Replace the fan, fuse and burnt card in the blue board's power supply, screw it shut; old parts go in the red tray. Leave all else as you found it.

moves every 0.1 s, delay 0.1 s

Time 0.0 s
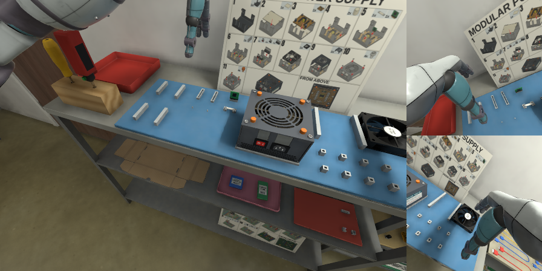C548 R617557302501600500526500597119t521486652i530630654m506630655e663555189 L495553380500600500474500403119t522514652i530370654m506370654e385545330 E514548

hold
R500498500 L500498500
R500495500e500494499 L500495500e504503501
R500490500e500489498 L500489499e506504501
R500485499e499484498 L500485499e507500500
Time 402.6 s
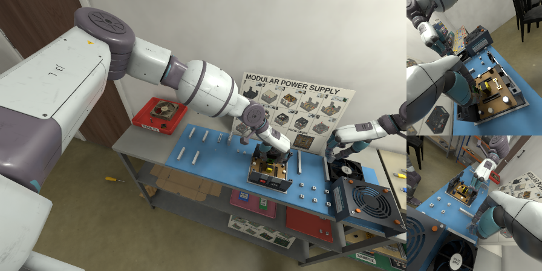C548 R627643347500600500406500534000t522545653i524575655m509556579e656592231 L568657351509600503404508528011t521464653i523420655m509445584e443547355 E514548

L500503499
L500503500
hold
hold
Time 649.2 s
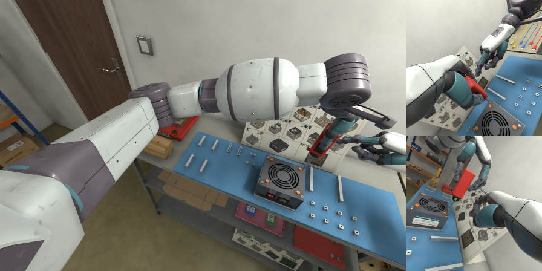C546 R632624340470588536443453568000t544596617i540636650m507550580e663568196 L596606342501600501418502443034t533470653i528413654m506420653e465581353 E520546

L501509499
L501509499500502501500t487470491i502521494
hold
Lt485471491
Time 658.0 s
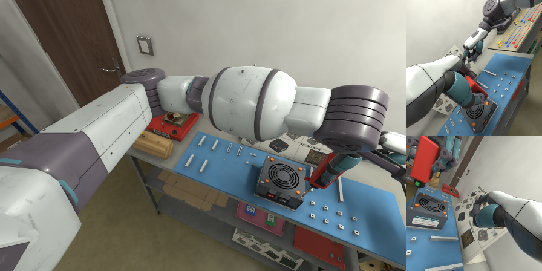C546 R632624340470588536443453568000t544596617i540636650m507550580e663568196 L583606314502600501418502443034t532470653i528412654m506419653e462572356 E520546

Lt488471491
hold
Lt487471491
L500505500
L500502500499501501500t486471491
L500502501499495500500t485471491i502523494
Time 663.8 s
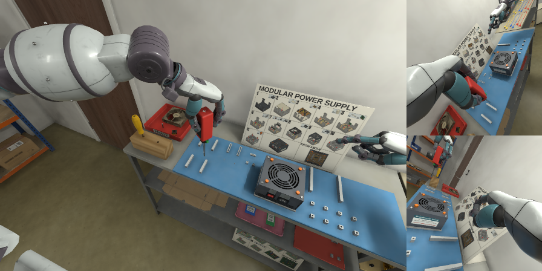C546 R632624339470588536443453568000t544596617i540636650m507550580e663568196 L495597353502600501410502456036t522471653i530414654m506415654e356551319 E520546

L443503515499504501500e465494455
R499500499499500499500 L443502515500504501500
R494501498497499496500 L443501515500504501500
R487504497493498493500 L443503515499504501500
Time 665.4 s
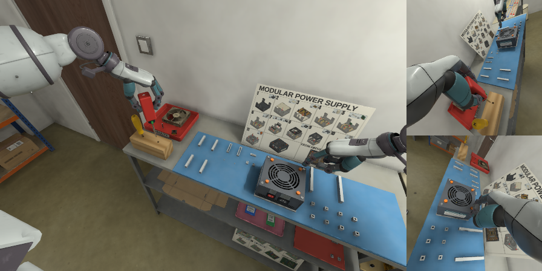C546 R611637332507600494429509570000t544596617i540636650m507550580e663563215 L447605385501600499405501467035t524471653i530414654m506415654e342550300 E520546

R500501500
L500500500500501500500
hold
L500499500
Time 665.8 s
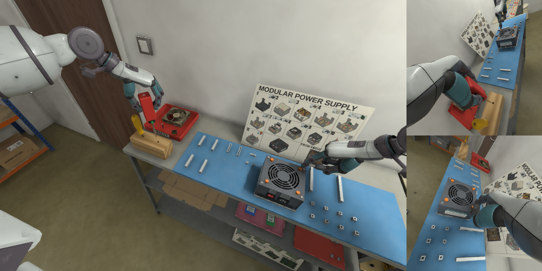C546 R611638332507600494429509570000t544596617i540636650m507550580e663563215 L447605385501600500405501468035t524471653i530414654m506415654e342550300 E520546

L500500500t502470491m499508498
R499504501 L501506499
R498509502 L502513498
R498513501 L501516498499500500500e500499500
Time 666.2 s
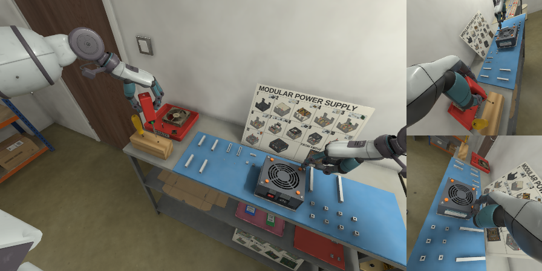C546 R610639332506600494429509570000t544596617i540636650m507550580e663564216 L447607385501600500405501468035t523471653i530414654m505415654e342551300 E520546

R500513501500501500500 L501514499e500498500
R501514500 L500511500
R502516497 L500511499
R504516496i499500500 L500507500
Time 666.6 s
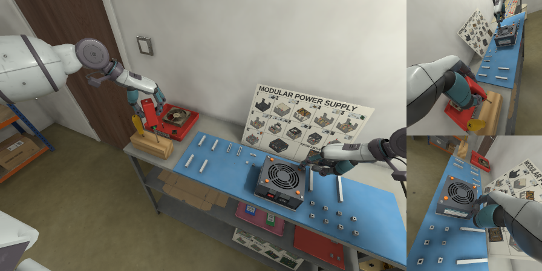C546 R610643334505600495430507571000t544596617i541636649m507550580e663566216 L448614385502600499405501468035t523471653i530414654m505415654e343551301 E520546

R505514496i499499501
R505512496
R505511496i499497502
Ri498495503
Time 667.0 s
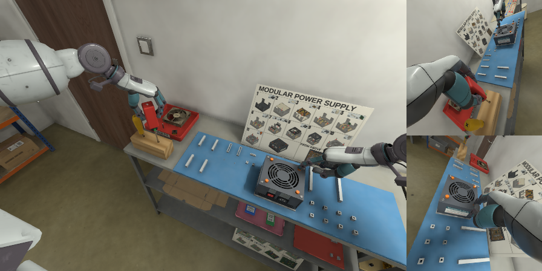C546 R612644333502600497430504571000t544596617i541642647m507550580e663566214 L448615385502600499405501468035t523471653i530414654m505415654e343551301 E520546

R502510498i498493503
Ri498492504
Ri498491504
Ri498490504
Ri498487505
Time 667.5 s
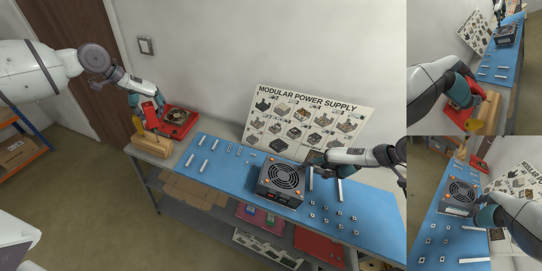C546 R612644332502600497430504571000t544596617i541643647m507550580e663566213 L448615385502600499405501468035t523471653i530414654m505415654e343551301 E520546

hold
Ri497487505 L502498502
Ri497486505
Ri497485506
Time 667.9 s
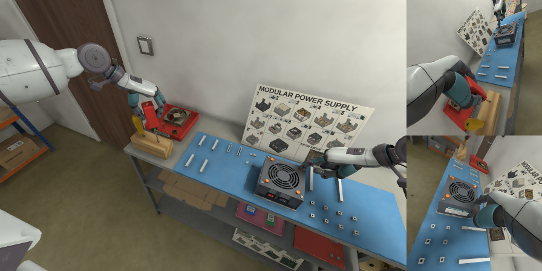C546 R612644332502600497430504571000t544596617i541641648m507550580e663566213 L448615385502600499405501468035t523471653i530414654m505415654e343551302 E520546

Ri497484506 L501499501
Ri497483506
R504504497 L501501501500502500500t502470491m501508497
R504492497 L501503501500507500500
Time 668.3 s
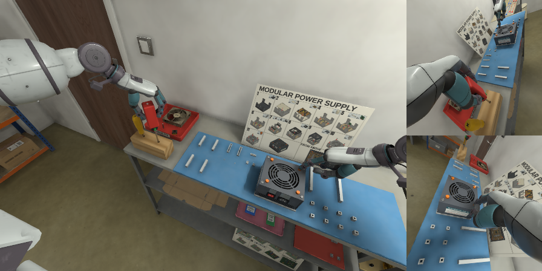C546 R612644332502600497430503571000t544596617i540639648m507550580e663566213 L448615385502600499405501468035t523471653i530414654m505415654e343551302 E520546

R496486502i498483506e500491511 L501506501500512500500
R480487510i499488503e498494522 L500508500500517500500
R467492516i502506498e496499529 L499511499500519500500
R466497516i502510497e495503528 L499513500499520500500
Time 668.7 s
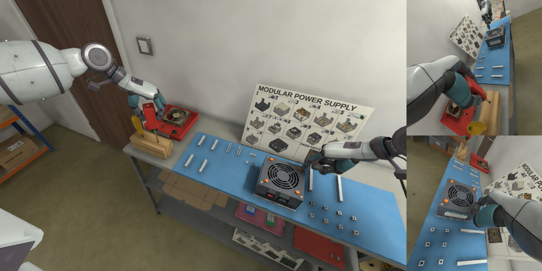C546 R605639335506600494430508571000t544596617i538624654m507550580e662564219 L448618385502600499400502490036t523471653i530414654m506415654e345553305 E520546

R469499515i502512496e495503525 L499512501499520500500
R472500513 L500512500500520500500
R471502513 L500511499500520501500
R470504514 L500511498500520501500
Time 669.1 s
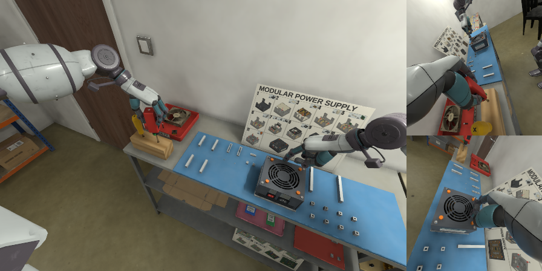C546 R593639341507600493430509571000t544596617i540636650m507550580e660566229 L447623385501600499402502519036t523471653i530414654m506415654e350556311 E520546

R475509511 L500511500499519501500
R487513506 L499511500499518500500
R497515501 L500509500500515500500
R502516498 L500506499500511500500e508500510
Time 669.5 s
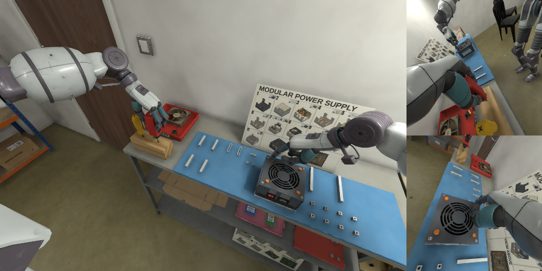C546 R586642344506600494430509571000t544596617i540636649m507550580e658569235 L447628384501600498410502543036t523470653i530414654m506415654e355559316 E520546

R504516495e500503498 L501503499500506501500e506499507
R505515495e501501498 L501501500
R506513496
R505511496 L500501502499500500500
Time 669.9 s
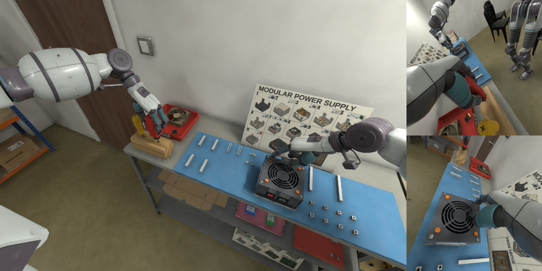C546 R587644344503600496430504571000t544596617i541642647m507550580e659569233 L447629385500600498412501548036t523470653i530414654m506415654e356559319 E520546

R505510496
Ri499494503
Ri499489505 L501498500
Ri498488506
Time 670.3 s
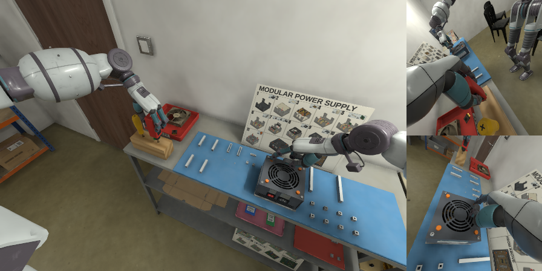C546 R588644343502600497430504571000t544596617i541644646m507550580e659569231 L447629385500600498412501548036t523470653i530414654m506415654e356559319 E520546

Ri498486506
R502509498i498488505
R502500498i498488505 L501500501
R502488497i498486505 L501501501t502475493i500516496
R497484488i499486505 Lt501489498i500507499m500503499
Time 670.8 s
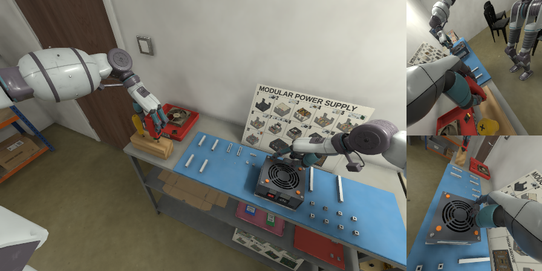C546 R588643343503600496430505571000t544596617i540640649m507550580e659568231 L447629384500600498412501548036t523470653i530414654m506415654e356559319 E520546

R488487476 Lt500501500i500499500m500499500
R479494463i501504498e505492484 L499501499
R474497455i501507497 Li500499500m500499500
R476500459 Lt500500499m500499500
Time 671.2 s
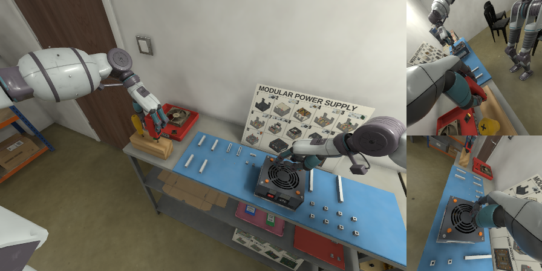C546 R582639332506600494430509571000t544596617i540631651m507550580e661565225 L447629384500600498412501548040t523473653i530412655m506414654e356559318 E520546

R481505467i500503499 Lt500502500i500498500m500498500
R489511481 Lt500506500i500494500m500494500
R495514492i500501500 L501500500t499509500i500490499m500491500
R500516499 L500489500t499506500i500494500m500493500
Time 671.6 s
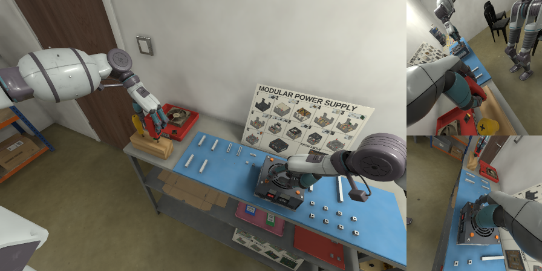C546 R575640321507600494430509571000t544596617i540636649m507550580e662566221 L447629384500600498412501548044t523475653i530409655m506411654e356559319 E520546

R502516499 L500475500i500498500
R504515497 L500462500
R505513496 L501457500
R506512497 L500460502t500499500e499489500
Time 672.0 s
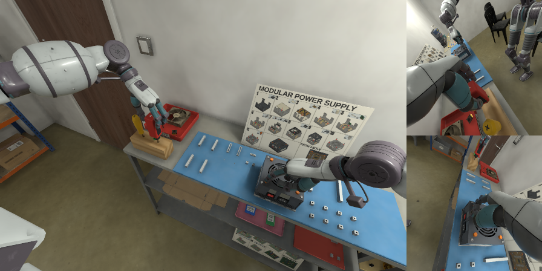C546 R576644321503600496430505571000t544596617i540639648m507550580e662568218 L447618385500600498412501548057t522481653i530403655m506404654e355556319 E520546

R505511497i500496502 L500471502e500490501
L500484502
R502509498
Ri499492504
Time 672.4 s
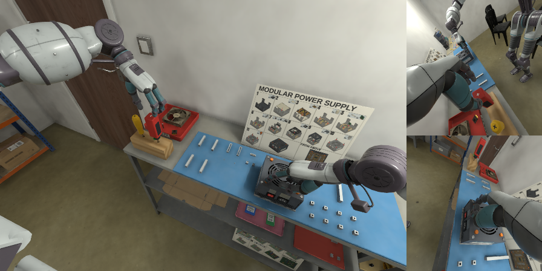C546 R577644319502600497430504571000t544596617i541643647m507550580e662568216 L447607384500600498412501548056t522480653i530403655m506404654e355554318 E520546

Ri499491504
R502508499i499490504
R502499499i499489505
R503487499i498488505
R512484496i498487505e502487498
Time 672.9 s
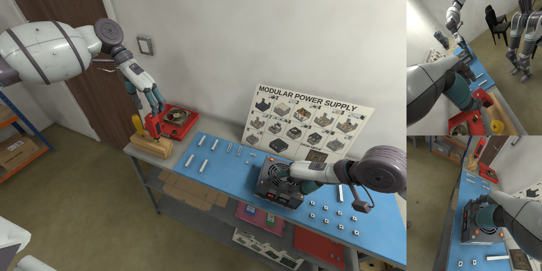C546 R577643319503600496430505571000t544596617i540639649m507550580e662567216 L447607384500600498412501548056t522480653i530403655m506404654e355553318 E520546

R523487491i499496501
R535493485i501503499
R543498481i501506498
R541502483
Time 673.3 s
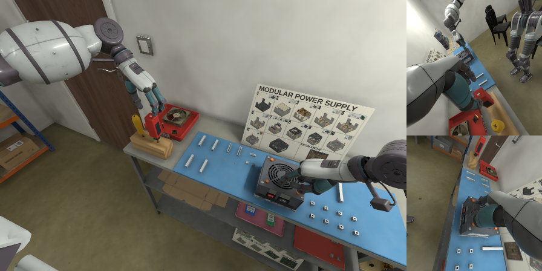C546 R588639314506600494430509571000t544596617i540633651m507550580e664562205 L447607384500600498412501548056t522480653i530403655m506404654e355553318 E520546

R533506487
R519510493
R507513498
R501516499
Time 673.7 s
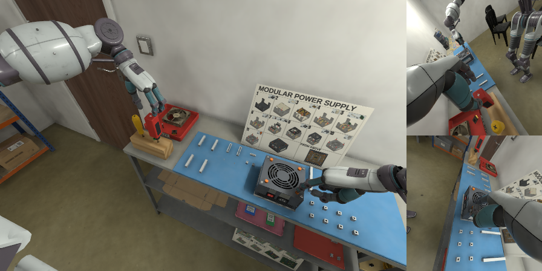C546 R599641309506600494430509571000t544596617i540636650m507550580e664561198 L447607385500600498412501548056t522480653i530403655m506404654e355553318 E520546

R501516499
R504515496
R504514496
R505512496
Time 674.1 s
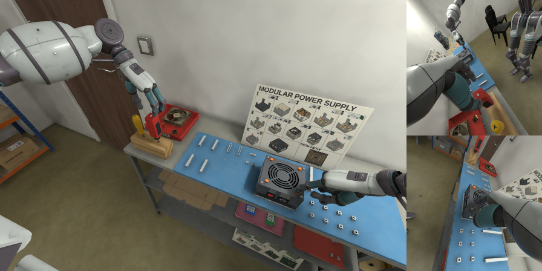C546 R600644310503600496430505571000t544596617i540639648m507550580e664561196 L447607385500600498412501548056t522480653i530403655m506404654e355554319 E520546

R504511497i500495502
R503510497
Ri499492503
L501499501
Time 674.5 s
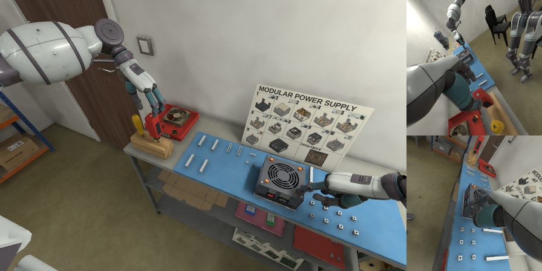C546 R601644308502600497430504571000t544596617i541643647m507550580e664561194 L447607385500600498412501548056t522480653i530403655m506404654e355554318 E520546

Ri499491504
R501508498 L501500500
R501498498i499490504 L499498491
R502484498i498488505 L496494478
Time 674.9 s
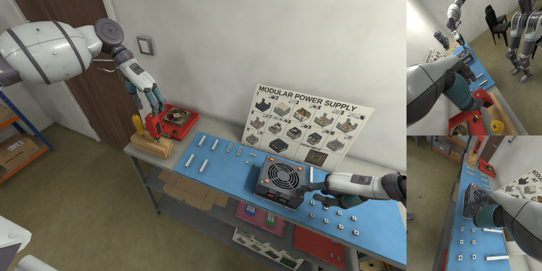C546 R601644308502600497430504571000t544596617i541643647m507550580e664561194 L447607384500600498412501548056t522480653i530403655m506404654e354553318 E520546

R510468496i498487505e501486496 L493490465
R520457492i499496501 L491489458
R528458487i501503499 L492491461
R531465486i501506498 L494494471
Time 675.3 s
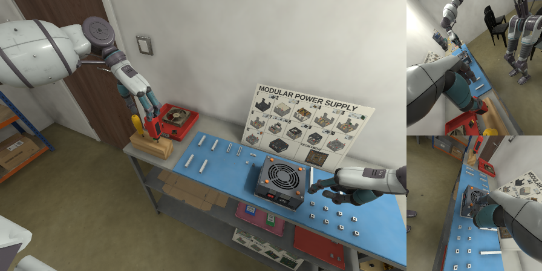C546 R605633306506600495430508571000t544596617i539630652m507550580e664556190 L445604372500600498412501548056t522480653i530403655m506404654e348551309 E520546

R528474490 L498498485
R522482494 L500500496
R513491497
hold
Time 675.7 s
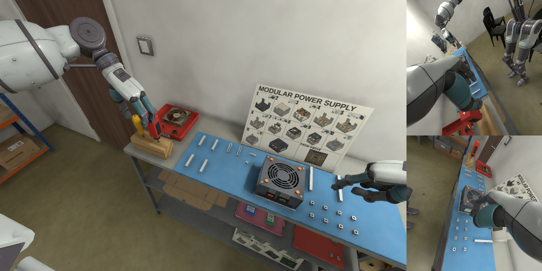C546 R616621301506600494430508571000t544596617i540636650m507550580e662552181 L443602364500600498412501548056t522480653i530403655m506404654e344550304 E520546

hold
hold
hold
hold
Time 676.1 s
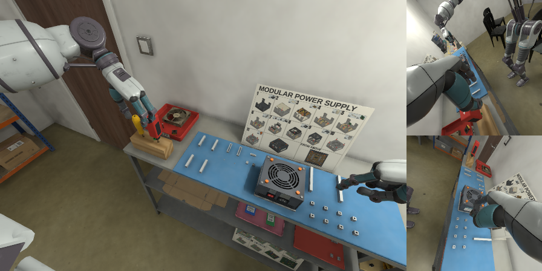C546 R617620301506600494430509571000t544596617i540636650m507550580e663552181 L443602364500600498412501548056t522480653i530403655m506404654e344550304 E520546

L500502500
R500502501
L499501499
R500501500
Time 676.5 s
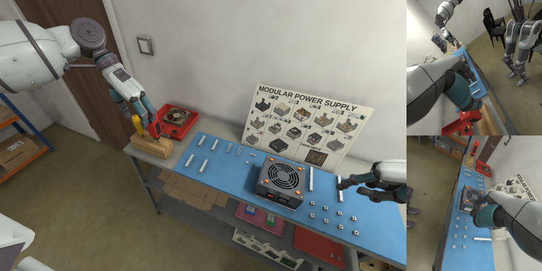C546 R617621301506600494430509571000t544596617i540636650m507550580e662552181 L443602364500600498412501548056t522480653i530403655m506404654e344550304 E520546

hold
L500501500
hold
hold
